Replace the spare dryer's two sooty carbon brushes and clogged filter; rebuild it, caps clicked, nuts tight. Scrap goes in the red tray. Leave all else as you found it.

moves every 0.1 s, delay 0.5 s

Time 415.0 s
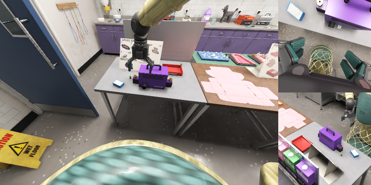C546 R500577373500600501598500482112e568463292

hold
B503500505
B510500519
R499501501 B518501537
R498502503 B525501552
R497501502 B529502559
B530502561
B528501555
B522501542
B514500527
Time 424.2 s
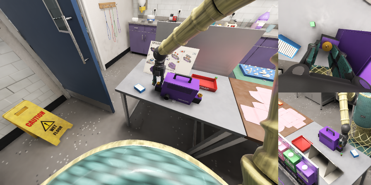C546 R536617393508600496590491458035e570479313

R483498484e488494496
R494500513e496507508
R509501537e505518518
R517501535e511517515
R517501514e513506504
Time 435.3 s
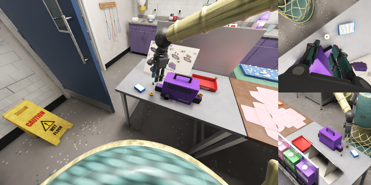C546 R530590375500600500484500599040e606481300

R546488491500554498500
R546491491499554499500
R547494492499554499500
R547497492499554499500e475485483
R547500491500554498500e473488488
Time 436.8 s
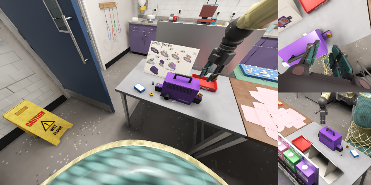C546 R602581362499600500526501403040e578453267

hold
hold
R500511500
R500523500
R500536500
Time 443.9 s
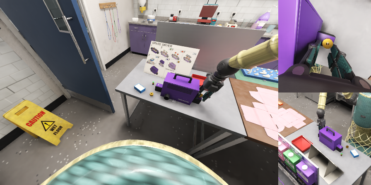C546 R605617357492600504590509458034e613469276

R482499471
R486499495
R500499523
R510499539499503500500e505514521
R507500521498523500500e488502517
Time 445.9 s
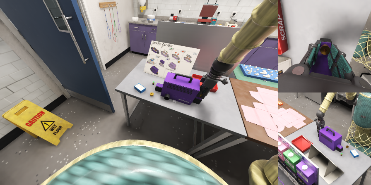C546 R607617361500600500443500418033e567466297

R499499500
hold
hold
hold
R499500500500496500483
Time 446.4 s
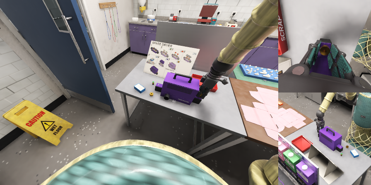C546 R607617361500600500443500418033e566466297

R499501500500489500500
R500501500500472500500
R500500500500454501500
R499500500500445501500e546498482
R499500500500444501500
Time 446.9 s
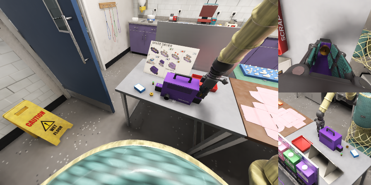C546 R607617361500600500444500417033e567466297

R499500500500444501500
R499500500500444501500
R499500500500444502500e551509481
R499500501500444502500
R499500501500445502500e552515482
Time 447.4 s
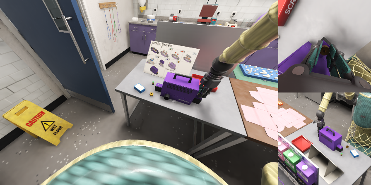C546 R607617361501600500511500401025e579465292

R499500501500445501500
R499500501500444501500e551521482
R499500501500444502500
R499500501500444502500
R499500501500444502500
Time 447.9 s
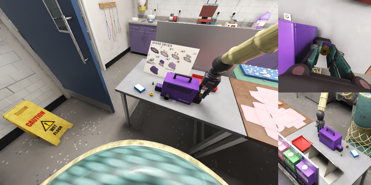C546 R607617361501600500591499459025e603468283

R499500501500444502500
R499500501500445502500e542531487
R499500501500445502500
R499500501500444502500
R499500501500444502500e530530491
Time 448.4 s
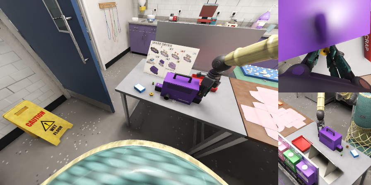C546 R607616361501600499581499558025e627478275

R499500501500444501500
R499500501500444501500e524528494
R499500501500445501500
R499500501500445501500
R499500501500446501500e517523496
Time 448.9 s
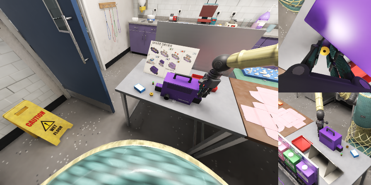C546 R607617361501600500492500600025e646492269

R499500501500447501500
R499499501500449501500
R499497501500465501500
R499494501500485501500
R499493501e503503497
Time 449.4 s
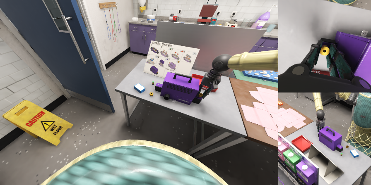C546 R607616361501600500410501544025e657505266

hold
hold
R499497501500504500510
R499500501500511500509
R499500501500529500500
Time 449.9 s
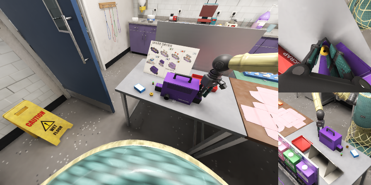C546 R607616361500600500401500484025e662512264

R499501500500545500500e491486502
R499500500500553500500
R499500499500555499500e486481504
R499499500500555499500
R499500500500554500500
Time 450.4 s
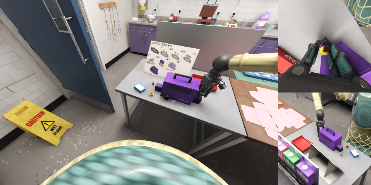C546 R607617361500600500400500496034e662513265

R499499500500555500500e481477505
R499500499499556499500
R500500500499556499500e475474507
R500499500500557499500
R500499500500557500500
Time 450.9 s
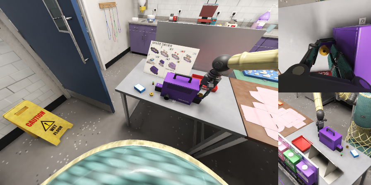C546 R607617361500600500442500581034e655503266

R499499500500556500500e467473509
R499500500500540499500
R500499500500517499500
hold
hold
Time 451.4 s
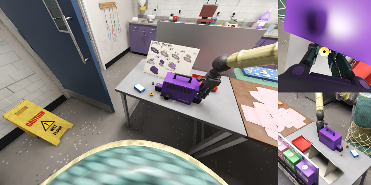C546 R607617361500600500541500591034e642489270

R499500500500496500482
R498500500500489500500
R499500500500471500500e522516494
R499500500500453501500
R499500500500444501500
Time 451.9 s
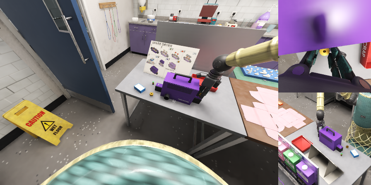C546 R607616361500600500578500563034e632481273

R499500500500442501500e532530491
R499499501500443501500
R499499501500444501500
R499500500501444501500e523527493
R499499500501445501500
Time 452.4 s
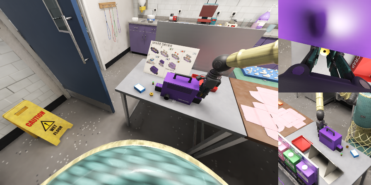C546 R607617361500600500537500593025e640487271

R499499500500446501500e518524495
R499499501500446500500
R499500501500446500500
R499499500500446501500e513519497
R499497500500462501500
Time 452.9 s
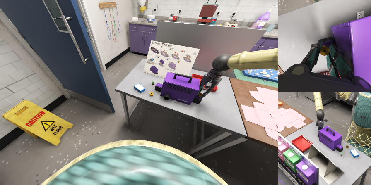C546 R607616361500600500437500578025e654501267

R499494500500484501500
R499494500
hold
R500499500
hold
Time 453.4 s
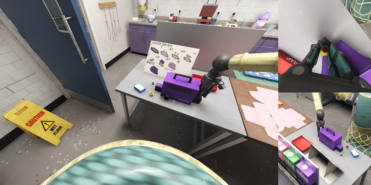C546 R607616361500600499400500491025e662512265

R499499500
R499491500
R499480500
R502469504500505500500
R507462510500512499500e495488494
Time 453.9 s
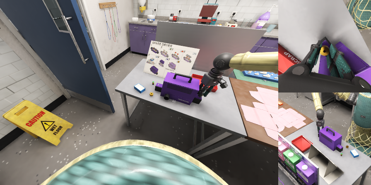C546 R607615361500600499401500485025e663513264

R515474522500518499500
R522498533500521500500
R525521537500522500500
R524533534500523499500
R520540528501523499500e494511529
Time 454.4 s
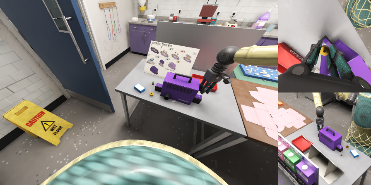C546 R608605363500600500400500490025e662510262

R516544523501523499500e496515528
R511545516501520499500
R506540509501517500500
R502529503501511500500
R500519500
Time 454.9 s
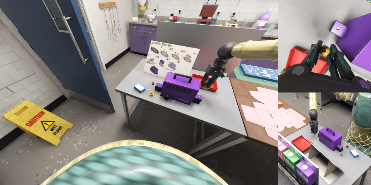C546 R620610379500600499405500530025e657509272

R500511500
hold
R499501500500501500500
hold
R499501500500500500500
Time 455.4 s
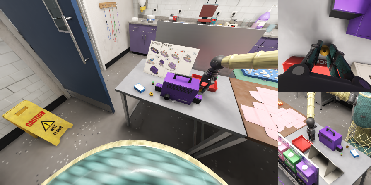C546 R624630385500600500417500556025e655515283

R500500500500500500500
hold
hold
R499500500
hold
R499500500500500500519
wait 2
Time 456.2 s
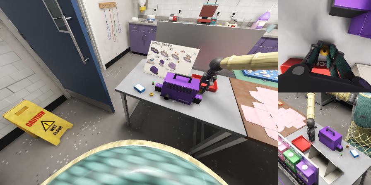C546 R624632385500600500418500557025e655516285

hold
R500493500
R500484499
R497471499500505500500
R494458499500514500500
R489451499500520500500e490474488
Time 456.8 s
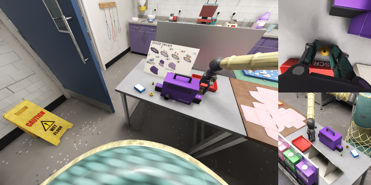C546 R624632385500600500418500557044e654516285

R483450498500523499500e487473489
R478452497499524499500
R474453496499524500500
R471455495500523500500
R468457495500523500500
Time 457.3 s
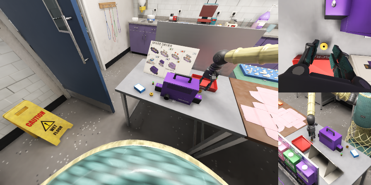C546 R623618385500600500426500568044e653510281

R465460495499524500500
R463462495499524500500e473471496
R460465494500523500500
R457469493500523500500
R454478493499523500500
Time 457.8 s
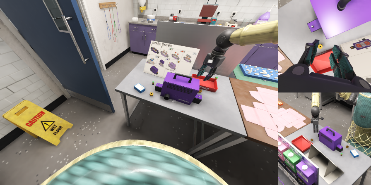C546 R610592383500600501462499593044e644494275

R451490494499524500500
R458510494500523500500
R473530495500522500500
R487538497500517501500e486500516
R496534500500508501500e497506515
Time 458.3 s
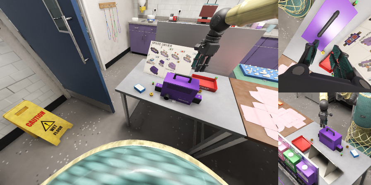C546 R588574380500600500506500600044e627477273

R499526500
R500518500
R499511499
hold
R500501500
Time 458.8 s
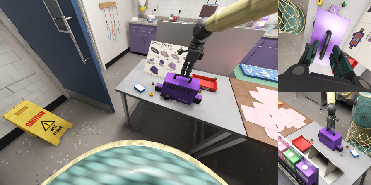C546 R573584377500600500542500591044e611469278

hold
hold
R500500501500500500460
R500500502500500500460
R499500502500500500460
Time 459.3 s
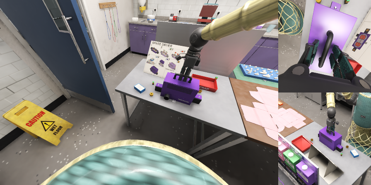C546 R572591377500600500542500591044e610471282

R499499501
R499494501
R499487501
R499476500
R499467500
R500456500
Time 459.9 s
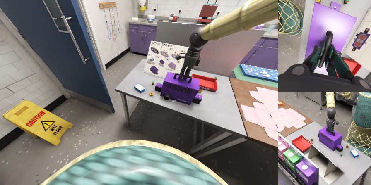C546 R573592378500600500542500591013e610471283

R500449500e502491479
R502445499500495500500
R507447497500490500500
R519454493501485500500
R532465487501482500500
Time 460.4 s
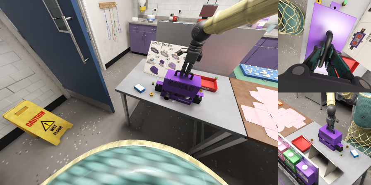C546 R572583378500600500542500591013e610469279

R543480483500481501500
R548494481500481501500
R549505480500480500500e544524475
R548510479500480500500
R547516480500481500500
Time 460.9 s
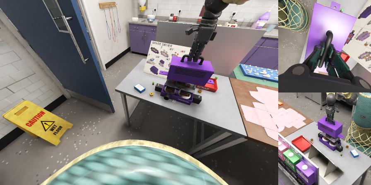C546 R577556376500600500529500596013e615466267

R546521481499481500500
R543524482499480500500
R541527483500480500500e535534481
R540531483500480500500e534536481
R538534484500480500500e531536483
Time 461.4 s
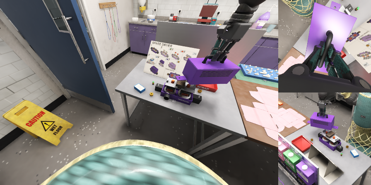C546 R601554366500600500492500600013e637477253

R533538486500481500500e528536485
R529541487500481500500
R522545490500480500500
R515547493500482500500
R507543496499488500500e512523503
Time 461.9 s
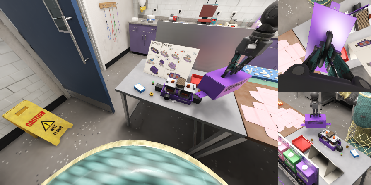C546 R625568357500600500456500590013e656494242

R502535498499494500500
R499525499500498500500
R498516500
R498506500
hold
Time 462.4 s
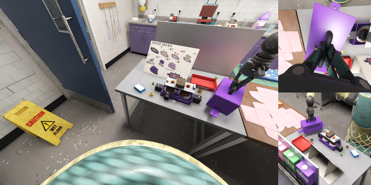C546 R640591351500600500427500568013e668512236

hold
R499498500500500500500
hold
hold
hold
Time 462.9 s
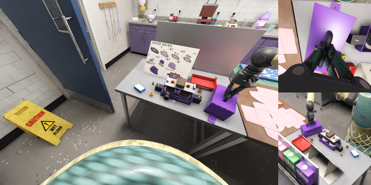C546 R640604351500600500423500564013e670517238

R500500500500500500540
R500500500500500500540
R499500500500500500540
R499500500499500500540
R499500499499500500540
R499499500500500500539
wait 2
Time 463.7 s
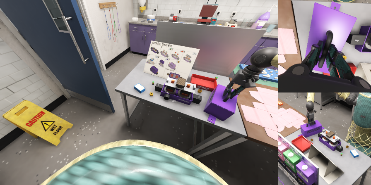C546 R641604351500600500423500564034e670517238

hold
hold
hold
R499491500
R499481500
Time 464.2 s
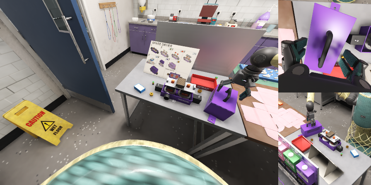C546 R640604351500600500423500564104e670516238

R493472502500504500500
R485469505500509500500
R471476511500516500500e484475515
R459488516500522500500e479471526
R452497519499525500500e474469533
R451499519500526500500e471469535
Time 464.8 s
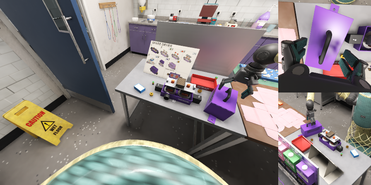C546 R640599351500600500424500565104e670515237

R451500519500526500500e469470534
R451500519500526500500e466471535
R451502519500526500500e464474535
R452502519501527500500e463476534
R452503519501527500500
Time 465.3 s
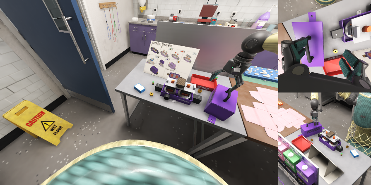C546 R621591358500600499452501588104e660501247

R452504519501526501500
R452507519500526501500
R454509518500525500500
R466515513500519500500
R481522507501511501500e484501520
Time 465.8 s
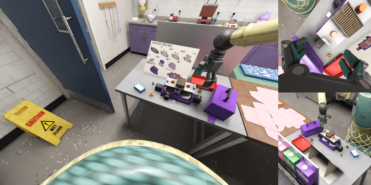C546 R595592368501600500499500600104e641486266

R494522503501505501500e496506513
R500517500
R500509500
hold
hold
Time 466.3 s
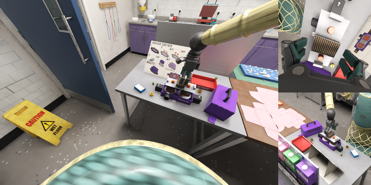C546 R574597377501600499540500592104e618476284

hold
hold
R499500499500500500474
hold
R500500500
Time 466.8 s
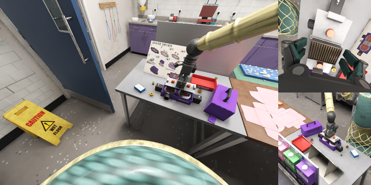C546 R573603377500600500542500591104e616478288

hold
R500498500
R500492500500500500493
R500483501500501500500
R502474501500504500504
